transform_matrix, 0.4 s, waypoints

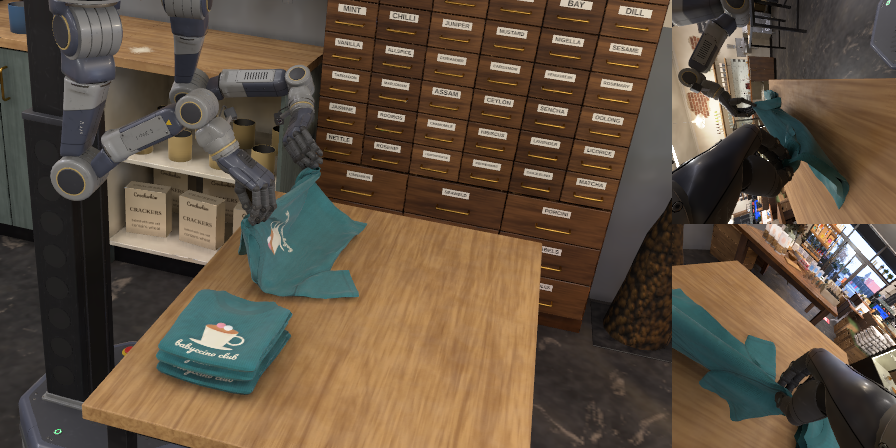R 406 -162 953, 2 0 -100, 100 2 2, 2, tips 16 42 121, 20 59 125, 4 59 124, -13 55 122, -28 56 109. L 423 194 931, 70 -26 -66, 34 94 0, 0, tips 17 -44 122, 22 -59 126, 5 -53 124, -12 -51 122, -27 -53 109. Base. Camera 884 -1492 1642, -20 87 -44, 96 27 9
right matrix: -0.017 1.000 0.020 0.406 1.000 0.017 0.004 -0.162 0.004 0.020 -1.000 0.953; gripper: 0.002; thumb: 0.016 0.042 0.121; index: 0.020 0.059 0.125; middle: 0.004 0.059 0.124; ring: -0.013 0.055 0.122; little: -0.028 0.056 0.109
left matrix: -0.626 0.341 0.701 0.423 0.223 0.940 -0.258 0.194 -0.747 -0.005 -0.665 0.931; gripper: 0.000; thumb: 0.017 -0.044 0.122; index: 0.022 -0.059 0.126; middle: 0.005 -0.053 0.124; ring: -0.012 -0.051 0.122; little: -0.027 -0.053 0.109
base: 0.000 0.000 0.000

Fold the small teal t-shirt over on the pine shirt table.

right matrix: -0.017 1.000 0.019 0.378 1.000 0.017 0.003 -0.163 0.003 0.019 -1.000 0.928; gripper: 0.000; thumb: 0.017 0.056 0.115; index: 0.020 0.048 0.121; middle: 0.005 0.055 0.123
left matrix: -0.669 0.285 0.687 0.398 0.198 0.959 -0.205 0.195 -0.717 -0.001 -0.697 0.912; thumb: 0.018 -0.060 0.115; index: 0.020 -0.045 0.121; middle: 0.004 -0.050 0.122; little: -0.027 -0.054 0.109
